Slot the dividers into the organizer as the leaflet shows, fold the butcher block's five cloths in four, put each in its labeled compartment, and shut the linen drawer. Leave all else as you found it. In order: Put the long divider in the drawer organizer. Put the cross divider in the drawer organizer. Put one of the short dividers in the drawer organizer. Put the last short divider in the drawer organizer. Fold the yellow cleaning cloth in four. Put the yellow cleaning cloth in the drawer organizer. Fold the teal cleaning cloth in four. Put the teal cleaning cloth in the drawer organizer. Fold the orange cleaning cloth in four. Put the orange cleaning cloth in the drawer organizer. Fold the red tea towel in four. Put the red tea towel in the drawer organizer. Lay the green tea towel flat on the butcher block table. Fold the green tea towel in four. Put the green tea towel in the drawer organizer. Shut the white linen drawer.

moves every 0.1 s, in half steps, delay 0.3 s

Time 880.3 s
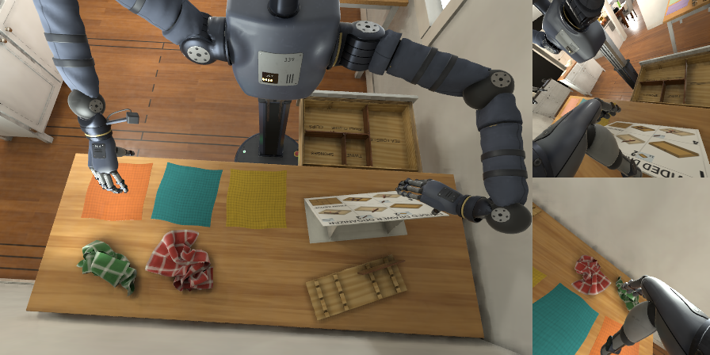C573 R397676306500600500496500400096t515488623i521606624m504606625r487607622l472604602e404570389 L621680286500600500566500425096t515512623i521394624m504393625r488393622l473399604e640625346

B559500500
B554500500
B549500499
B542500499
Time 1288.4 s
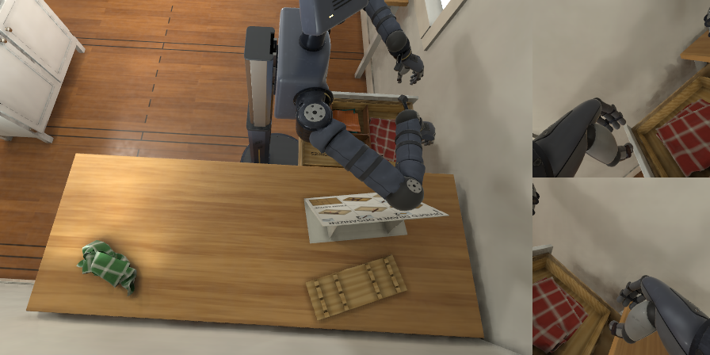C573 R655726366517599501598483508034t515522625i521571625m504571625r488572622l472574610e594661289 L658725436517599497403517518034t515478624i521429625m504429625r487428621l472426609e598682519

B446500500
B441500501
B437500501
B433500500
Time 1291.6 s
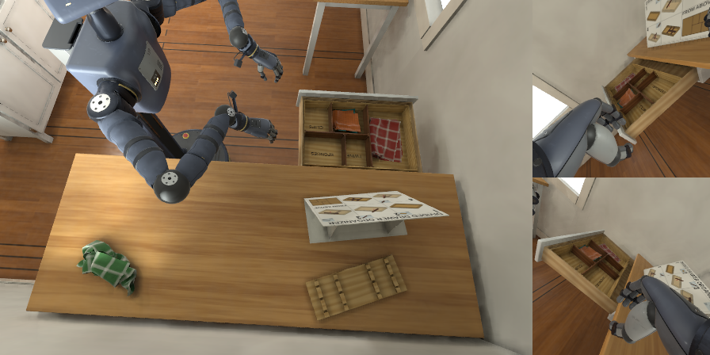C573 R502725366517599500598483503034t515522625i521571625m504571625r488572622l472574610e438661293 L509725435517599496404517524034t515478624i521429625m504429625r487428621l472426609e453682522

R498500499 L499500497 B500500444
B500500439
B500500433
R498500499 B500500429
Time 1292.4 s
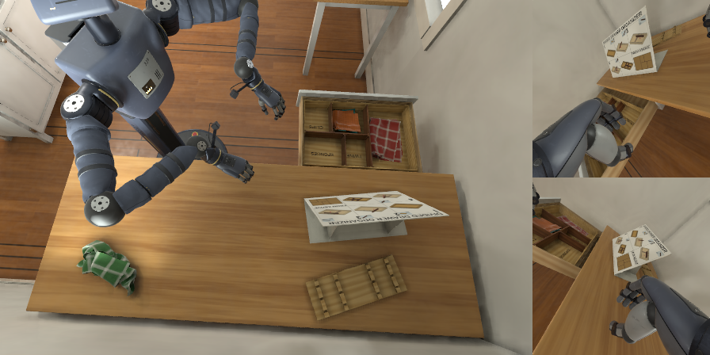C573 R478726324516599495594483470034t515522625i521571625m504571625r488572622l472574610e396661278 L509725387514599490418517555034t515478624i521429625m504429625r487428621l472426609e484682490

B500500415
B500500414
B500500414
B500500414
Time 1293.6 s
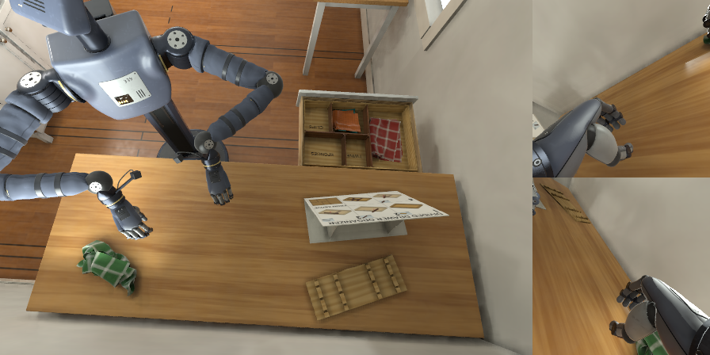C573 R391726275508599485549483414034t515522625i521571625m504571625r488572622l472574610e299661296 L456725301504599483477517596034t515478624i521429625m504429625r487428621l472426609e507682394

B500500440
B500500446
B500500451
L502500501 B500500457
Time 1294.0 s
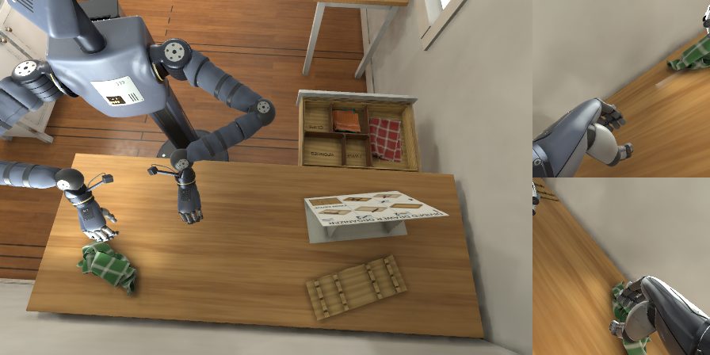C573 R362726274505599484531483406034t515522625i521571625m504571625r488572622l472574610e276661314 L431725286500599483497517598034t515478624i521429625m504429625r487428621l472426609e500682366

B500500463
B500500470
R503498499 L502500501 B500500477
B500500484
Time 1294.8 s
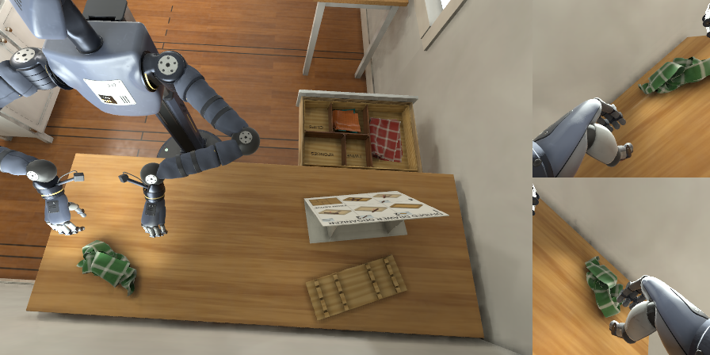C573 R335725278502599483511483402034t515522625i521571625m504571625r488572622l472574610e257661337 L405725276497599483517517597034t515478624i521429625m504429625r487428621l472426609e487682338

hold
hold
B507500500
B521500500
B537500500
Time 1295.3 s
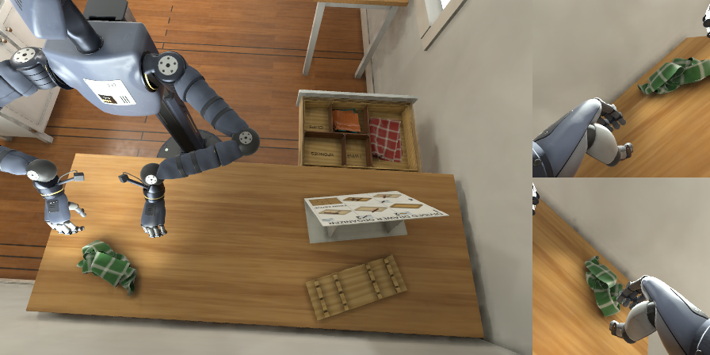C573 R335725278502599483511483402034t515522625i521571625m504571625r488572622l472574610e257661337 L405725276497599483517517597034t515478624i521429625m504429625r487428621l472426609e486682338

B546500500
B548500500
B541500500
B527500500
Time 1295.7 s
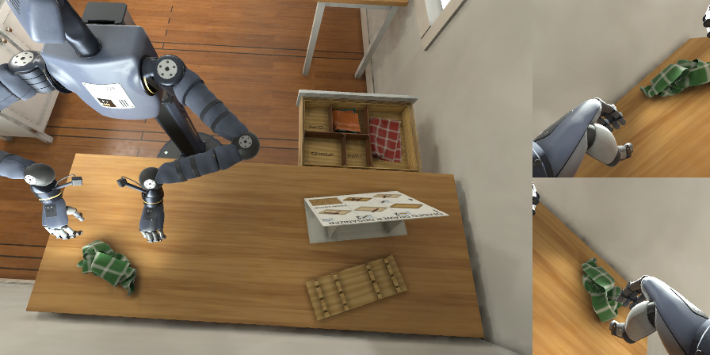C573 R335725272502598482511482402034t515522625i521571625m504571625r488572622l472574610e257661329 L405724270497598482517518597034t515478624i521429625m504429625r487428621l472426609e486682330

B511500500
hold
hold
hold
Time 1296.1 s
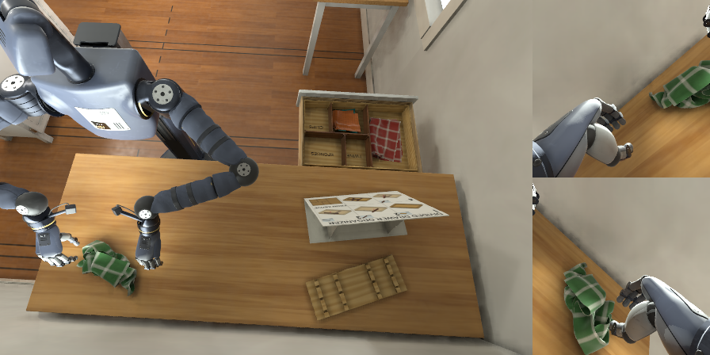C573 R334726252502599484511484402034t515522625i521571625m504571625r488572622l472574610e256661312 L404726249497599484517516597034t515478624i521428625m504429625r487428621l472426609e486682313

hold
hold
hold
hold
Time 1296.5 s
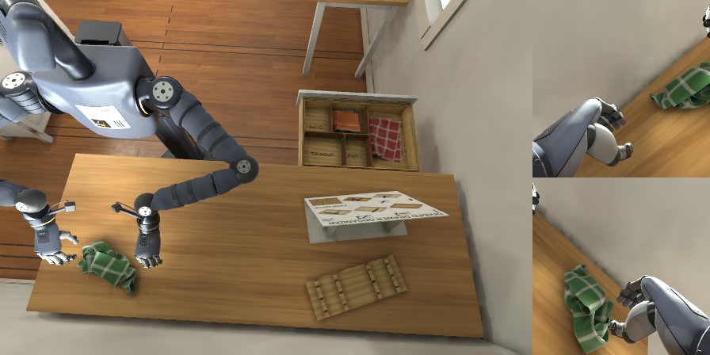C573 R334725254502598483511483402034t515522625i521571625m504571625r488572622l472574610e256661312 L404725252497598483517518597034t515478624i521429625m504429625r487428621l472426609e486682313

hold
hold
R508504498496502502500t500495500i500505500m500505500r500505500l500504500 L503502492500502500500t500505500i500495500m500495500r500495500l500495500
R519506501492504504500 L505504489500506500500
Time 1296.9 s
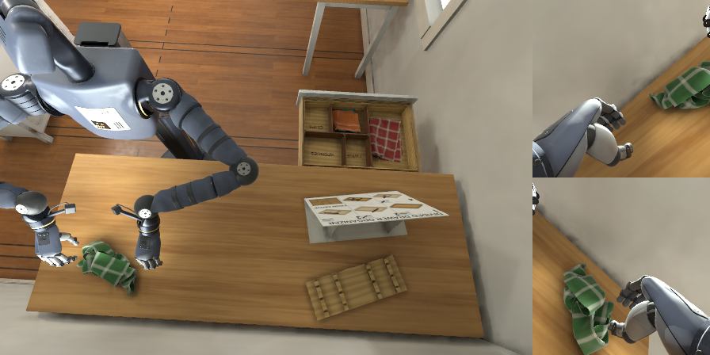C573 R334725253502599483511483402034t515522625i521571625m504571625r488572622l472574610e256661312 L404725251497599483517517597034t515478624i521428625m504429625r487428621l472426609e486682313

R534508503489508505500 L510504485503508499500
R541510503484510506500 L512504482503510499500
R550514505480512508500 L514506476503512499500
R555516504479512510500e578526449 L516508472503514499500
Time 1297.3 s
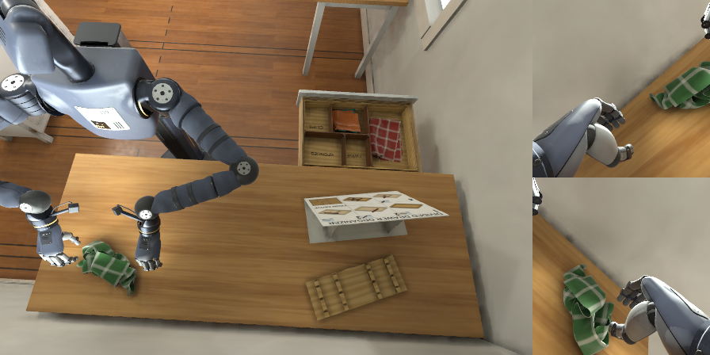C573 R336726253499598479509479403042t515518625i521575625m504575625r488576622l472578610e260663308 L405726249497599483520517597042t515482624i521424625m504424625r487424621l473422609e486681313

R558516503477514509500e590528449 L517508471503514499500
R558516503476514510500e593532454 L517508471503514499500
R559518506476514510500e599534460 L516506472501514498500
R558518503476514510500e603536468 L516506472501514498500
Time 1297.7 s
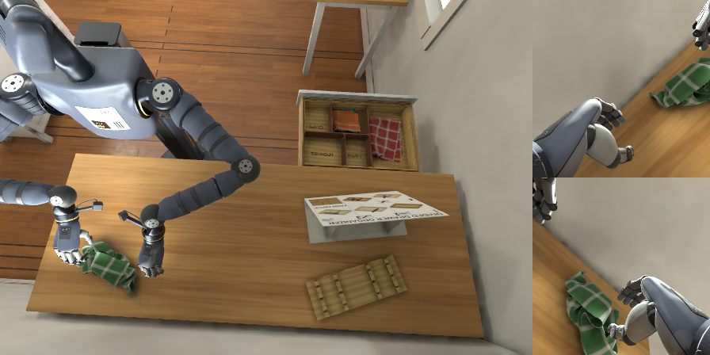C573 R345729253493594468503468405044t515517625i521576625m504576625r488577622l472578610e271667300 L407727245496599486527515595044t515482624i521424625m504424625r487423621l473421609e487681314

R558518500477514509500e598534477 L517504471503514499500
R553524500477512509500 L517508471503514499500
R544532491479512510500 L516508470503514499500
R533540483481512511500 L515508471503514499500
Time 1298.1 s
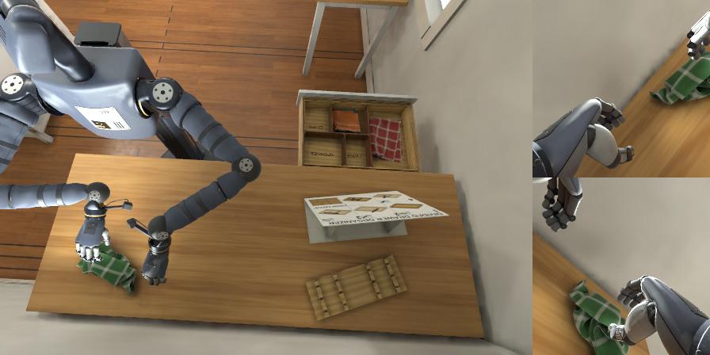C573 R357732253482586453496452413044t515517625i521576625m504576625r488577622l472578610e291674292 L411729239496599488538513592044t515483624i521424625m504424625r487423621l473421609e488679314

R522546478484510509500 L512506475501514498500
R513544477487506505500 L511506481501512498500
R506536480489504505500 L507504486501508498500
R503528485492504504500 L505502489500506500500
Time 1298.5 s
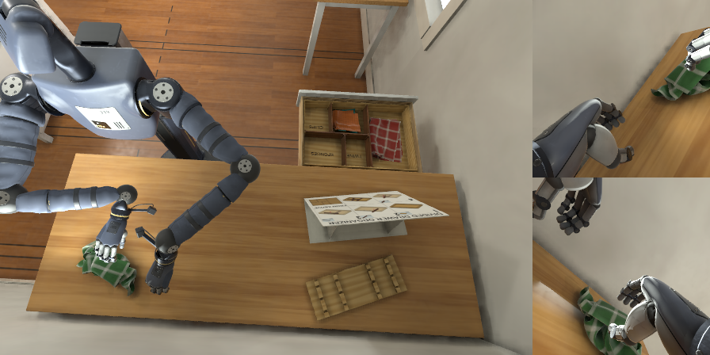C573 R367738251471577443492438422044t515517625i521576625m504576625r488577622l472578610e310683290 L414730232495599491547510588044t515483624i521424625m504424625r487423621l473421609e487679313

R501522488 L504500491500504500500
R501516491496502502500 L504500493
R500508493 L502500497
R501504498500500500500
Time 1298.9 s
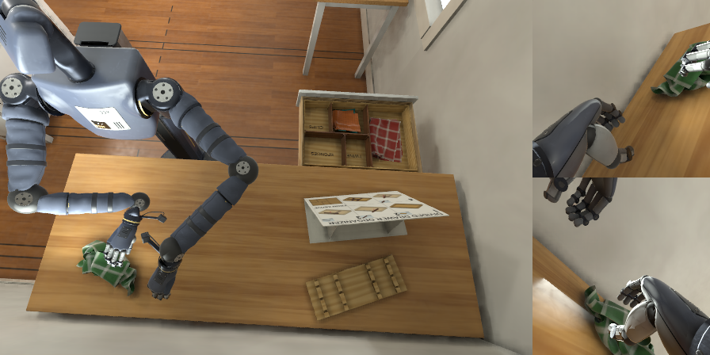C573 R369746246465570438492432427044t515517625i521576625m504576625r488577622l472578610e317690292 L416731229495600492553509584044t515483624i521424625m504424625r487423621l473421609e486679312

hold
R499500502
hold
hold
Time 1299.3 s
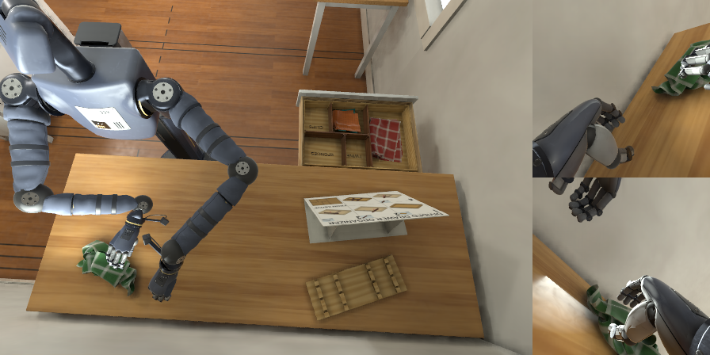C573 R369748245464569437492431428044t515517625i521576625m504576625r488577622l472578610e318692292 L417731228495600492554509584044t515483624i521424625m504424625r487423621l473421609e485679311

R496500499500498500500e487504501
R489500498500494500500e477508502
R486500496500492500500e470506502
R484498494500492500500e466502501
R484498492500492500500e467504502 L500500500
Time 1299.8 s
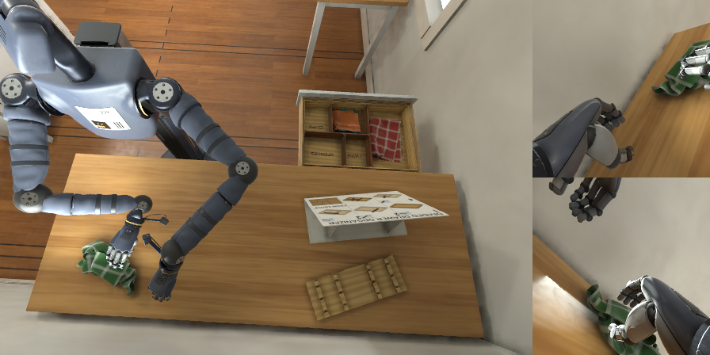C573 R368748245464569437492431428044t515517625i521576625m504576625r488577622l472578610e317692292 L417732228495600492554509584044t515483624i521424625m504424625r487423621l473421609e485679311

R486500488500492500500e469506503
R488500482e476504503
R490500479500498500500e486504503
R494500477
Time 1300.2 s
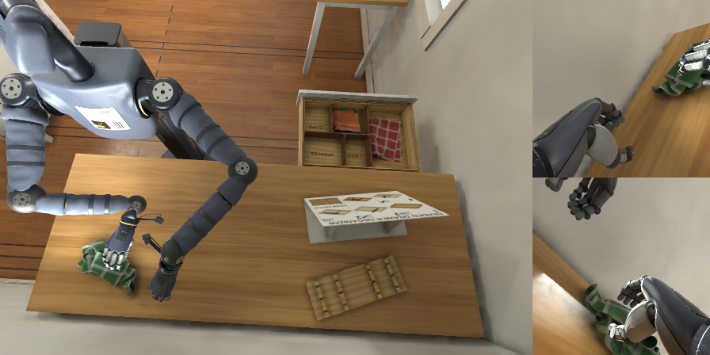C573 R366748244468569435497431428044t515517625i521576625m504576625r488577622l472578610e311693293 L417732228495600492554509584044t515483624i521424625m504424625r487423621l473421609e485679311

R495500479
R497500486
hold
hold
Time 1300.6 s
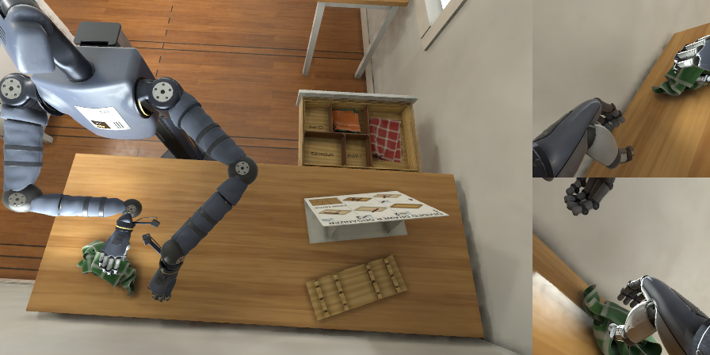C573 R363748239470569435498431428044t515517625i521576625m504576625r488577622l472578610e307694293 L417732228495600492554509584044t515483624i521424625m504424625r487423621l473421609e485678311

L500500500500502500500
hold
hold
hold
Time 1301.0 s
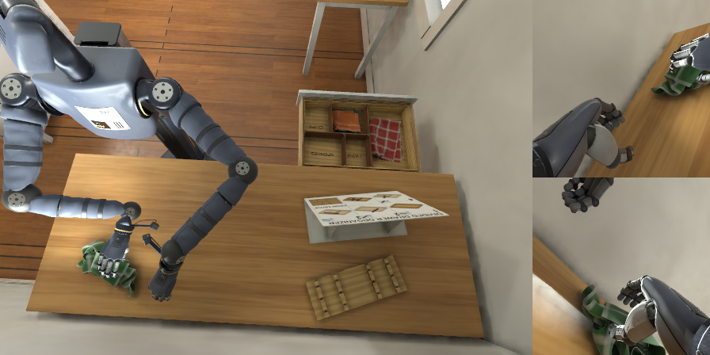C573 R363748237470569435498431428044t515517625i521576625m504576625r488577622l472578610e307694293 L417732228495600492554509584044t515483624i521424625m504424625r487423621l473421609e485678311

hold
R503498499t500504500i500499500m500498500r500498500
R505498496t500507500i500496500m500495500r500494500l500496500
R508498496
R509498497t500506500i500496500m500495500r500494500
R506500499t500505500i500496500m500495500r500494500l500496500
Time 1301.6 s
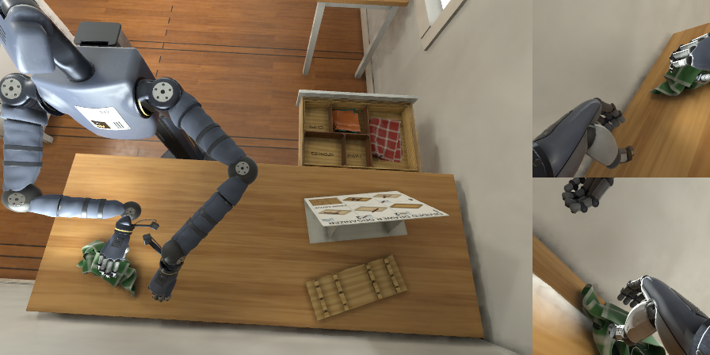C573 R363748237470569435498431428043t515518625i521576625m504576625r488577622l472578610e307694293 L417732228495600492555509583044t515483624i521424625m504424625r487423621l473421609e485679311

R501502503t500505500i500496500m500495500r500494500l500496500
R499504504t500505500i500496500m500495500r500494500l500496500
R501504506t500505500i500496500m500495500r500494500l500495500
Rt500505500i500496500m500495500r500494500l500495500
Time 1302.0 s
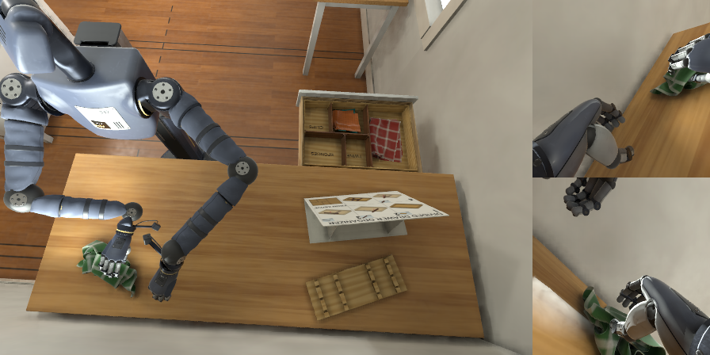C573 R365748237470569435498431428029t515526625i521571625m504569625r488569622l472574610e308694293 L417732228495600492555509583044t515483624i521424625m504424625r487423621l473421609e485679311

R501502503t500505500i500496500m500495500r500494500l500495500
Rt500505500i500496500m500495500r500494500l500494500
R498502503t500505500i500496500m500495500r500494499l500494500
Rt500505500i500496500m500495500r500494499l500494500
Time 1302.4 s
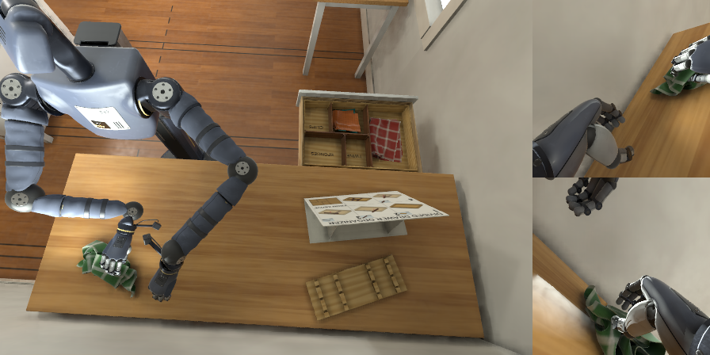C573 R365749237470569435498431428016t515532625i521565625m504562625r488560622l472567610e309695294 L417732228495600492555509583044t515483624i521424625m504424625r487423621l473421609e485679311

Rt500505500i500496500m500495500r500494500l500494500
Rt500506500i500496500m500495500l500494500
Rt500506500i500495500m500495500r500495500l500494500
Rt500506500i500495500m500495500l500494499
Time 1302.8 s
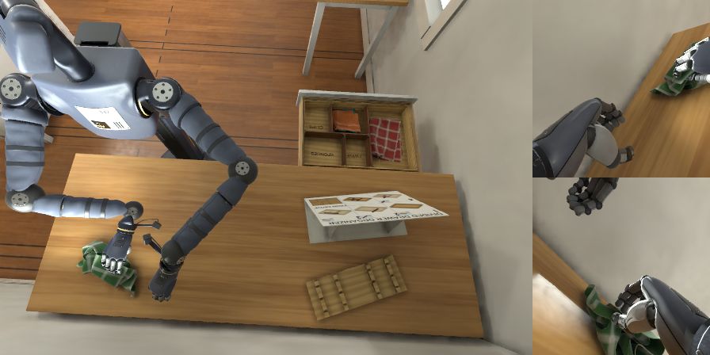C573 R365749238470569435498431428006t515537625i521561625m504557625r488554621l472561610e308695294 L417732228495600492555509583044t515483624i521424625m504424625r487423621l473421609e485679311

Rt500506499i500495500m500494499l500494499
Ri500494500m500494499
Ri500493499
Ri500491498
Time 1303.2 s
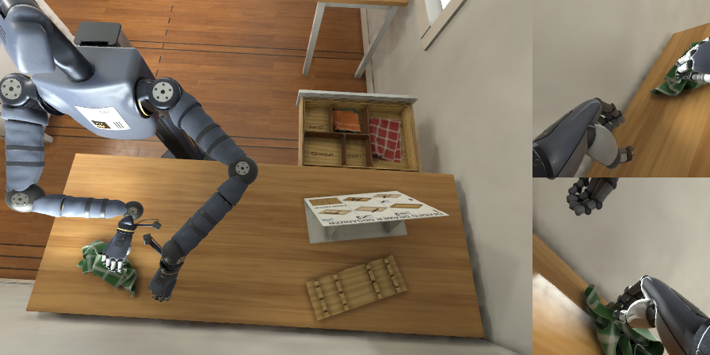C573 R365749238470569435498431428000t515541626i521557626m504553626r488548622l472553610e308695294 L417732228495600492555509583044t515483624i521424625m504424625r487423621l473421609e485679311

Rt500510497i500494498m500496498
Rt500516495i499492497m501495497
Rt501521493i498490496m501494497
hold
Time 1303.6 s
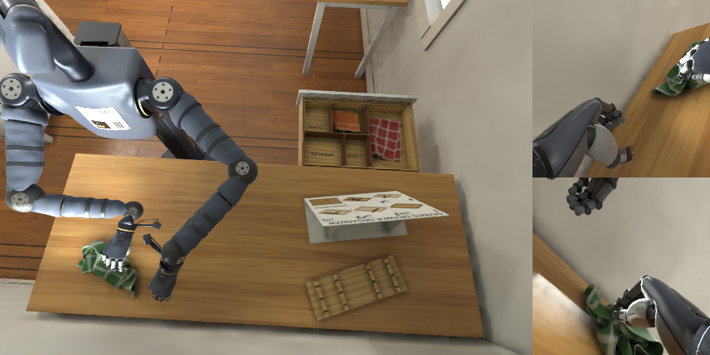C573 R365749238470569435498431428000t516540626i522554627m504550627r488547622l472549609e308695294 L417732228495600492555509583044t515483624i521424625m504424625r487423621l473421609e485679311

hold
hold
R500492500t501522492i500490496
R499482502t501523492m500494497
R495470504
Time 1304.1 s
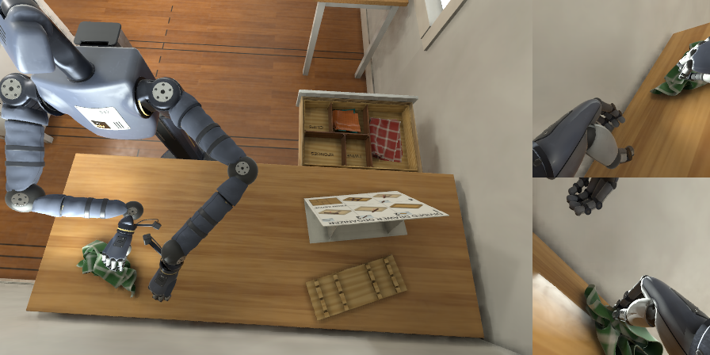C573 R365749238470569435498431428000t515541626i520552626m504549626r488547622l472549609e308695294 L417732228495600492555509583044t515483624i521424625m504424625r487423621l473421609e485679311

R489462505501500498500t501523492
R478462507505498496500i498489496m501494497e466470494
R470464509507496493500e456462494
R462470510511496491500e441468501
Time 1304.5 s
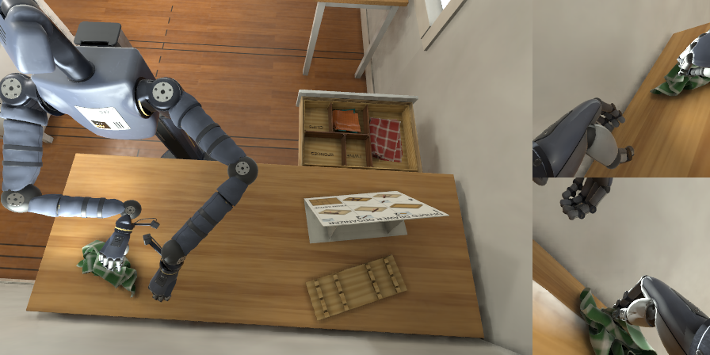C573 R364744238470569435498431428000t516542626i522552626m503548626r488547622l472549609e307693293 L417732228495600492555509583044t515483624i521424625m504424625r487423621l473421609e485679311

R456476511514494490500e432472508 L499498502
R453480512514494490500
R453480512515494488500
R452478511515494488500
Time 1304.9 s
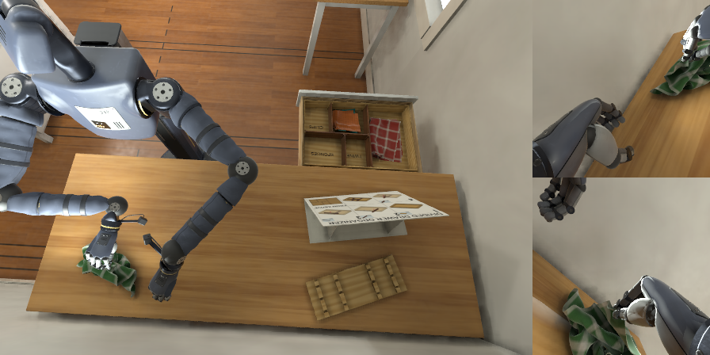C573 R358738241476575439497436423000t515542626i521553626m503548626r488547622l472549609e298687292 L417732228495600492555509583044t515483624i521424625m504424625r487423621l473421609e485679311

R453478512515494488500
R453478512512494489500e433470527
R453480512512494489500e433470532 L500500500
R453480512515494488500e435468536
